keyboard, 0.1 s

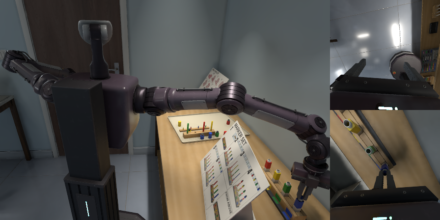R 522 585 556, 0 100 0, 90 0 -44, 9. L -570 612 1213, 0 100 0, 99 0 -17, 110. Base. Camera 706, 1 41 91, 100 -2 0

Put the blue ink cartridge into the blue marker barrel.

R> z13
